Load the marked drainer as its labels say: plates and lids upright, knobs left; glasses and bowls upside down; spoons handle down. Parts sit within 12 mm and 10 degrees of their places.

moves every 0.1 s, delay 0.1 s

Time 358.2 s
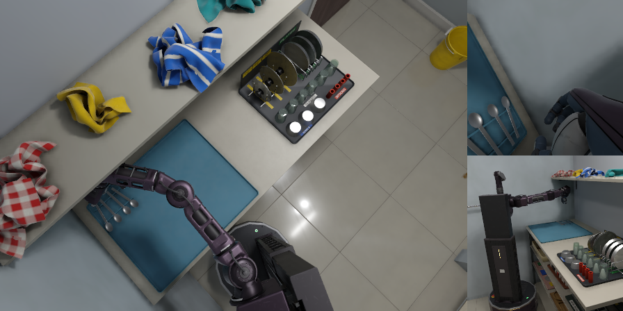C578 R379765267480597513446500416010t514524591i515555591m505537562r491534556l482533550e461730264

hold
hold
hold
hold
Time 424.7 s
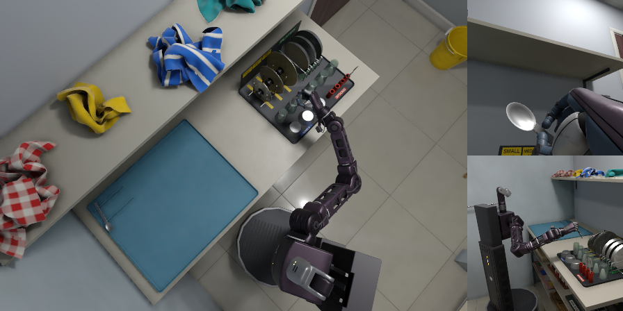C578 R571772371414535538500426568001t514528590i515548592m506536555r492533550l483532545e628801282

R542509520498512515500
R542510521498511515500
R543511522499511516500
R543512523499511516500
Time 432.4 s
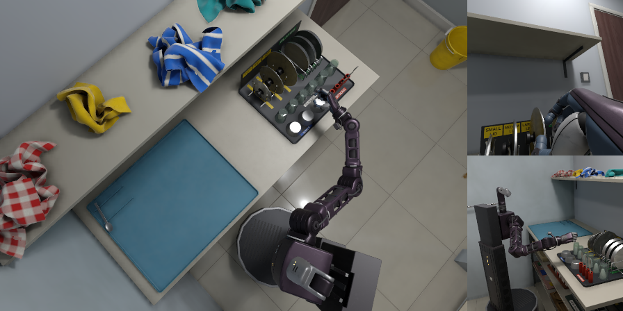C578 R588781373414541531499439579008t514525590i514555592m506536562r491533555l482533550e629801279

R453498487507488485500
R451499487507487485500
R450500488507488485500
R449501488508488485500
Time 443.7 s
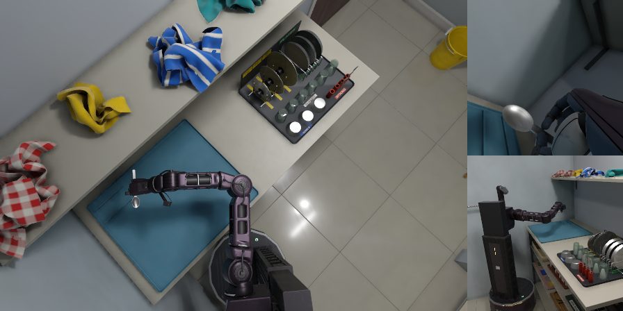C578 R405779271448585494415447491001t515527590i516547592m506536555r492533550l483532545e508773275

R540483529489512510500
R534486525491510509500
R525489520493508507500
R517493514495506504500
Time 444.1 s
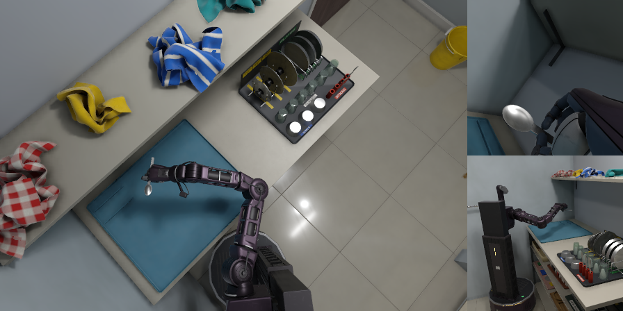C578 R420773283435576492424436512001t515527590i516547592m506536555r492533550l483532545e524780272

R509496507498503502500
hold
hold
hold
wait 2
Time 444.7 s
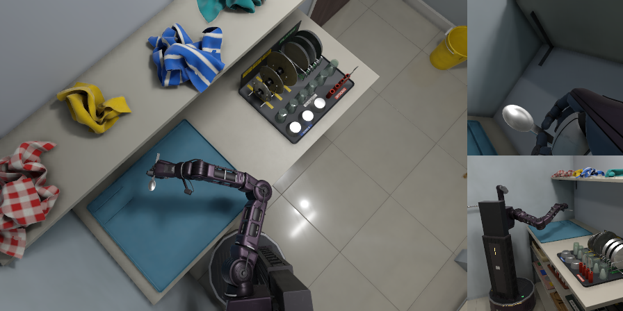C578 R423771286433574492426435517001t515527590i516547592m506536555r492533550l483532545e528782270

R498501498
hold
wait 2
B500500499
B495495492
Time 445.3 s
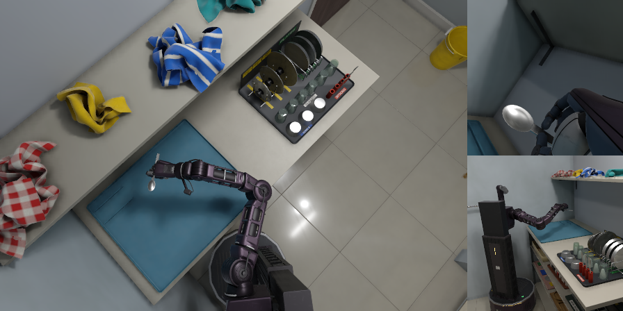C578 R423772286433574492426435517001t515527590i516547592m506536555r492533550l483532545e528782271

B487487478
B478478462
B471471449
B464466439
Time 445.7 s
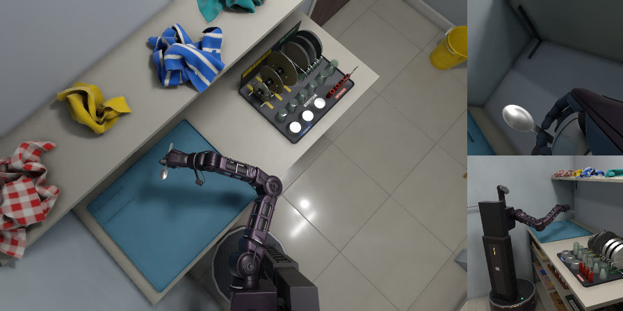C578 R439772301433574498428435523001t515527590i516547592m506536555r492533550l483532545e540782276

B460463433
B459462431
B460463432
B464467439
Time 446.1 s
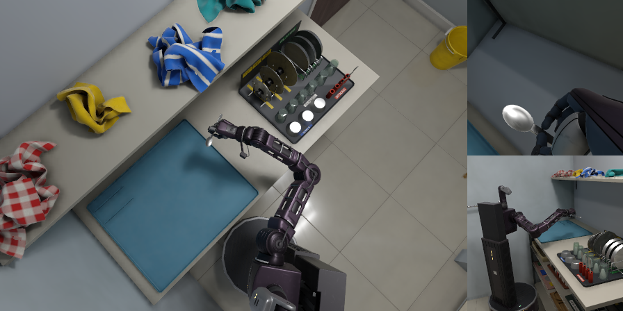C578 R487772333433574511434435537001t515527590i516547592m506536555r492533550l483532545e578782288

B470472448
B477478460
B486486475
hold
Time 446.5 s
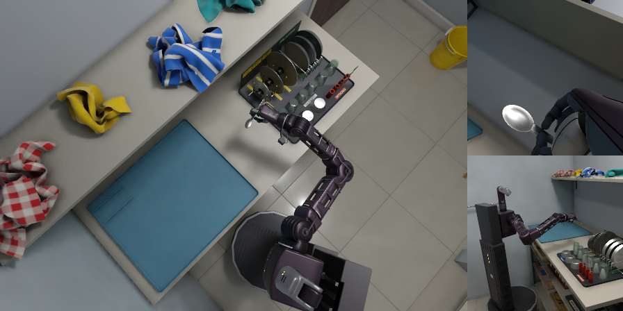C578 R525772349435573521440434546001t515527590i516547592m506536555r492533550l483532545e611782291

hold
hold
hold
hold
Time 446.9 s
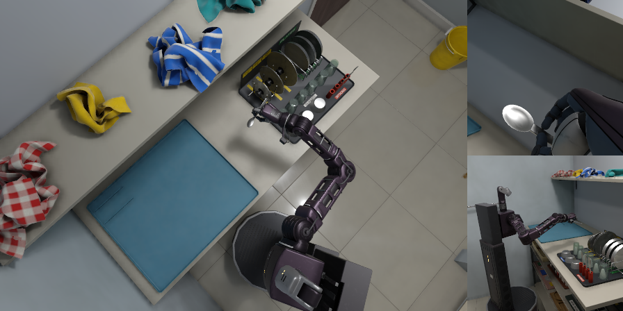C578 R525772349436574521440435546001t515527590i516547592m506536555r492533550l483532545e614781292

hold
hold
R498499499
hold
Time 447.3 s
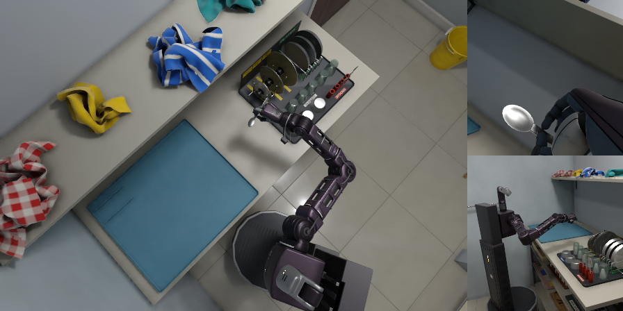C578 R526772350436574521440435546001t515527590i516547592m506536555r492533550l483532545e614782291

hold
R501499499
R509498502499503503500
R519496505498506506500
R531494508497508510500
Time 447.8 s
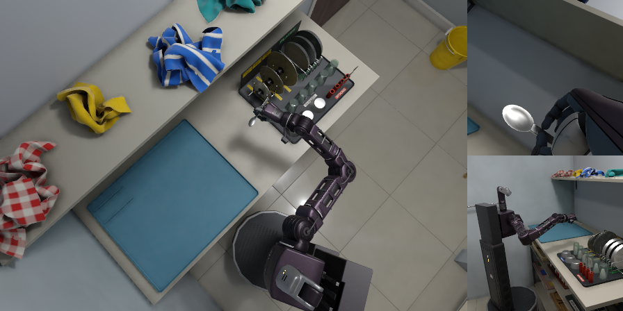C578 R527771350435573522442434547001t515527590i516547592m506536555r492533550l483532545e615782291

R539493511497510512500
R545494514496512514500
R546495516496513514500
R546498517496513515500e506520483
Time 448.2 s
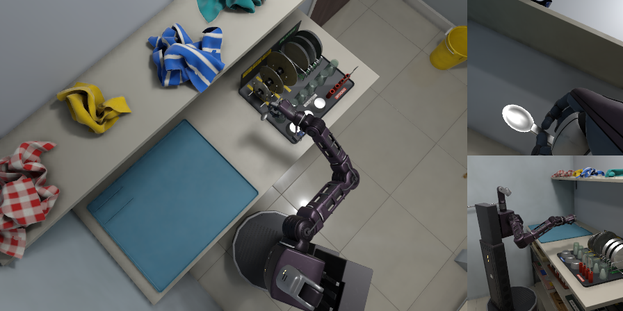C578 R542769355428563528460429557001t515527590i516547592m506536555r492533550l483532545e620787284

R545501518497513515500e502522486
R544504519497513515500e500521488
R543505520497514515500e498519491
R542507521497513515500e496518493
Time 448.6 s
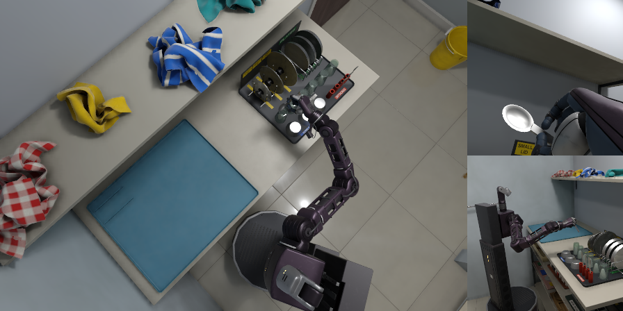C578 R560768363422549538486426566001t515527590i516547592m506536555r492533550l483532545e622795278

R542509522497513515500
R541512522498513515500
R540513523498513516500
R539515524498513516500
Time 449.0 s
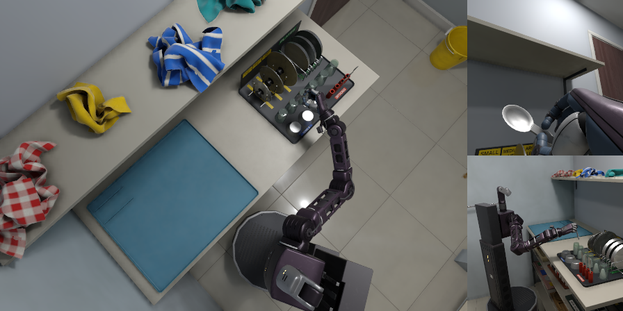C578 R578772373421534551514429569001t515527590i516547592m506536555r492533550l483532545e620802276

R539515525498513516500
R538516525499513515500
R537517525499513516500
R533517524499512515500
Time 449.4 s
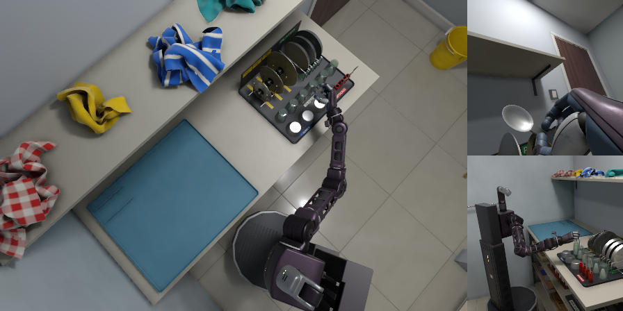C578 R594777383425518564541437566001t515527590i516547592m506536555r492533550l483532545e613809279

R529515521499510513500
R522511516499508510500
R515507511499506507500
R507503506
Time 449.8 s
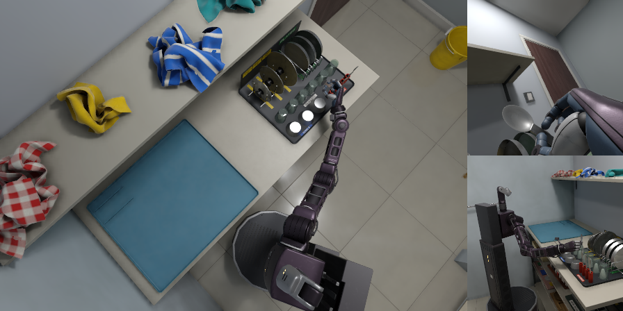C578 R607784393432505573561448560001t515527590i516547592m506536555r492533550l483532545e604811285

hold
R499499499500501500500
hold
hold
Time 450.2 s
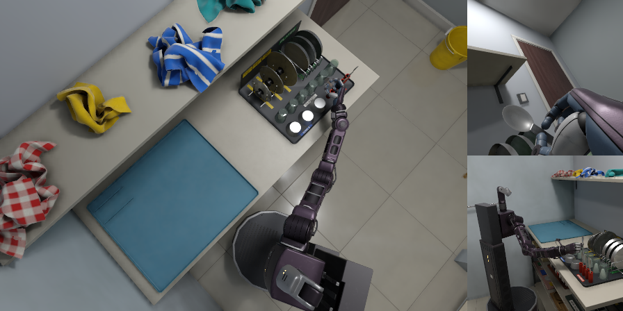C578 R609785395434503575564450558001t515527590i516547592m506536555r492533550l483532545e603810287

hold
hold
hold
R499498499
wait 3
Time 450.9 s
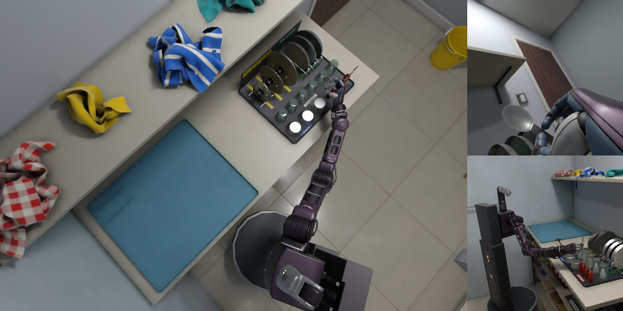C578 R609784394435503576565450558001t515527590i516547592m506536555r492533550l483532545e603810287

R502500495502498502500
R507501490504496505500
R510502487506495508500
R511503486506495508500
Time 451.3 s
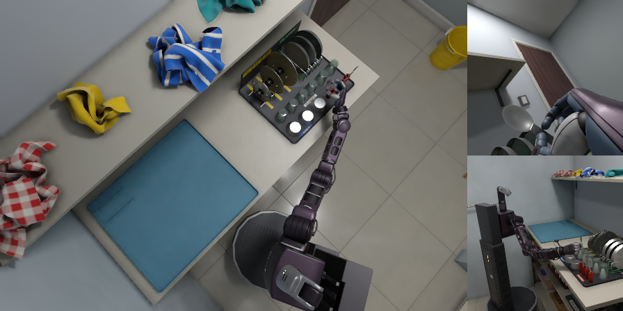C578 R611785392432498573565451558001t515527590i516547592m506536555r492533550l483532545e602811287

R507506489505496506500
R503509494503497504500e498500501
R500509497e500499500
R499508498e501500499
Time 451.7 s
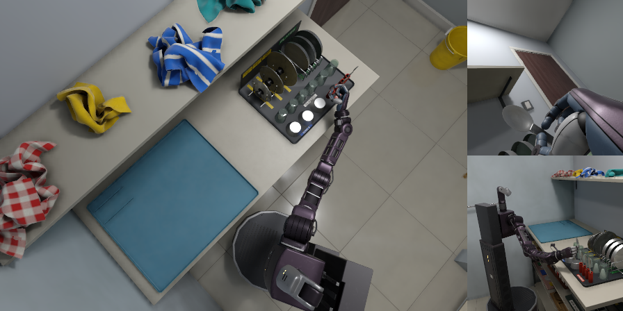C578 R614787389429489570566453559001t515527590i516547592m506536555r492533550l483532545e600813287

R498505498498500501500e501501498
R498502499497500503500e503501497
R501499501494500506500
R505498503491500509500
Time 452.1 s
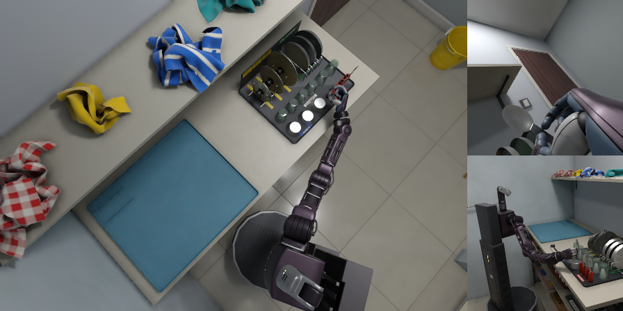C578 R614789389429488570567457560001t515527590i516547592m506536555r492533550l483532545e601813285

R508497505489500511500
R510497507487500512500
R512500506486501512500
R513504505486501512500
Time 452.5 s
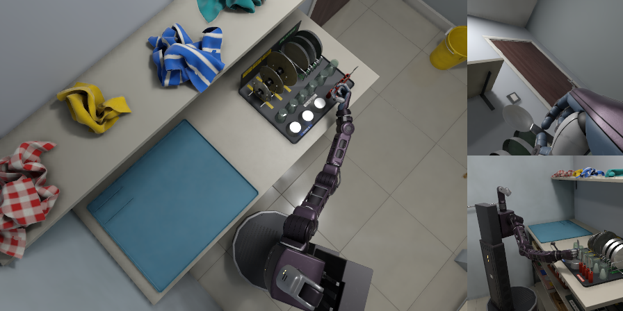C578 R618789391431489571572478566001t515527590i516547592m506536555r492533550l483532545e607810283

R512509504488501510500
R510513504489501509500
R506517504491500506500
R502519503493500503500
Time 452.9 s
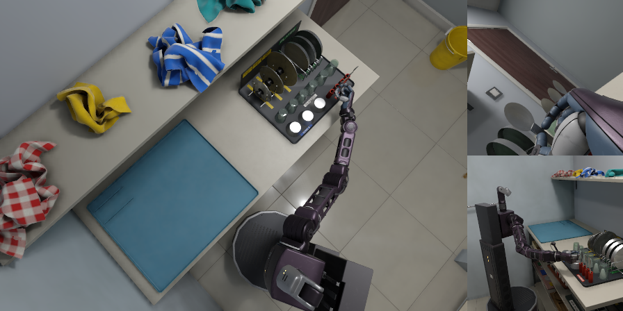C578 R623793394433492574574499567001t515527590i516547592m506536555r492533550l483532545e614803282

R500519502496500501500
R498517501
R498511500499500499500
R498504499
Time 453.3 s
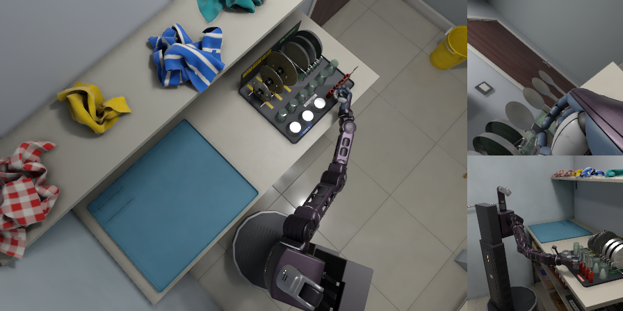C578 R624801395433494574574503567001t515527590i516547592m506536555r492533550l483532545e612804284

hold
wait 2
Rt500502499i500498499
Rt499500500i500500501
Rt500498500i500502500
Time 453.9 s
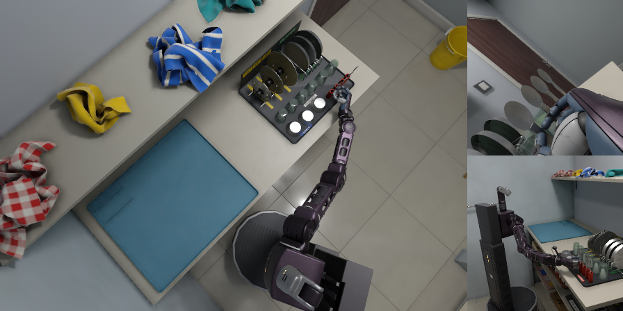C578 R624801395433495574574503567001t515527591i516547592m506536555r492533550l483532545e611804284

Rt500495501i500505500
Rt500495500i499508499m500500502r500500501l500500501
Rt500498500m500500504r500500503
Rm500500505l500500503
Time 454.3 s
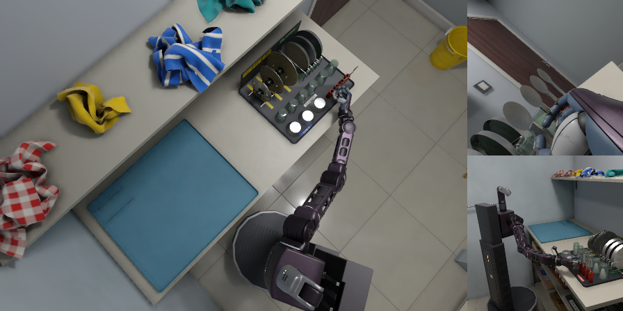C578 R624802395433495574574503567007t515524591i515551592m506536555r492533550l483532545e611804284

Rm500500505r500501503
Rr500501503l500500502
Rr500500501l500500502
R502499495m500501501r500500501
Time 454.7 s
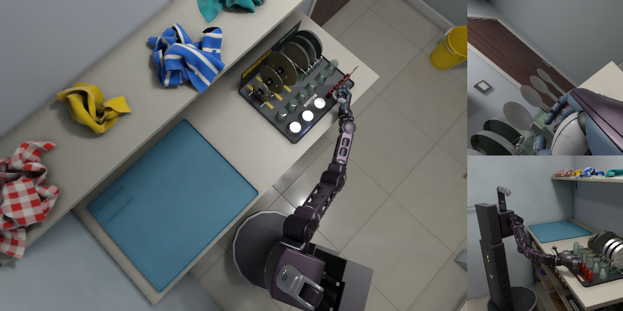C578 R624802395433495574574503567009t515524591i515555591m506536561r492533554l482532548e611804284

R509499487r500500501
R516492479
R519479475
R519469471
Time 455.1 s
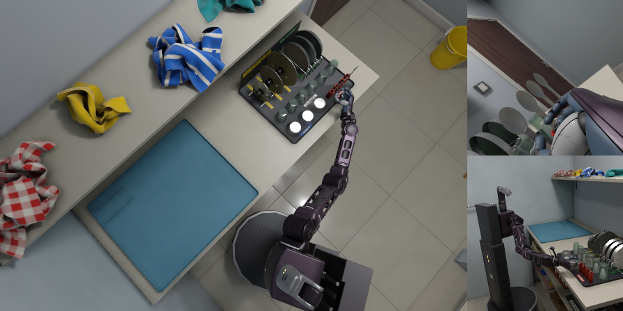C578 R628801391433495574574503567010t515524591i515555591m506537562r492533555l482532549e615804280

R518466465
R515471466
R509479473
R502484481502498500500e497515491
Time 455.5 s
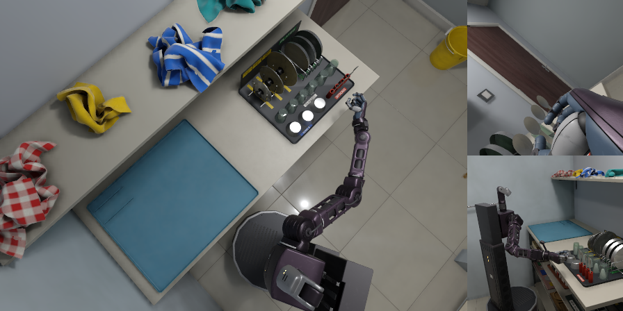C578 R635790380433495574574503567010t515524591i515555591m506537562r492533555l482532550e627798266

R503489484501499500500e481534503
R507493484e476536508
R508494483499502500500e481524506
R506492483e486516504
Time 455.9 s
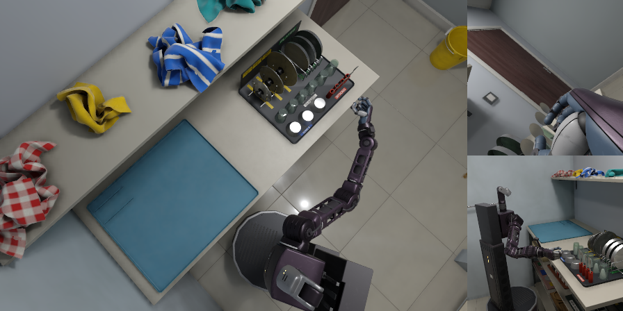C578 R638784371433495574574503568010t515524591i515555591m506537562r492533555l482532550e624807264

R503493488e492509503
R500497494
hold
hold
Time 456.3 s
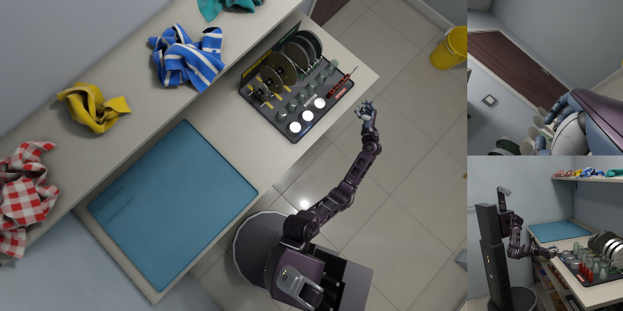C578 R640782367434495575575503567010t515524591i515555591m506537562r492533555l482532550e620812265

hold
hold
hold
hold
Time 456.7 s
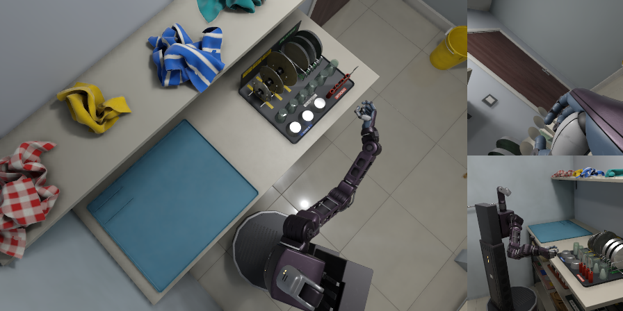C578 R640782367433495574574503567010t515524591i515555591m506537562r492533555l482532550e620812265

hold
hold
hold
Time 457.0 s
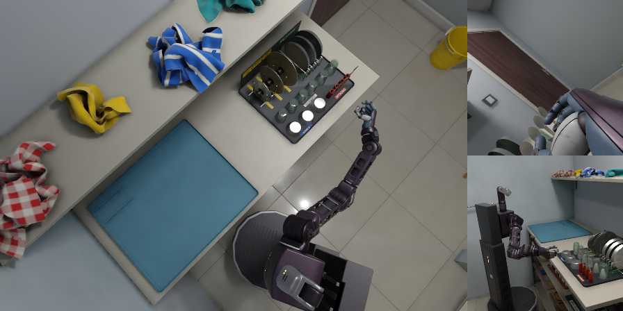C578 R640782367433495574574503567010t515524591i515555591m506537562r492533555l482532550e620812265

hold
R499499499
done
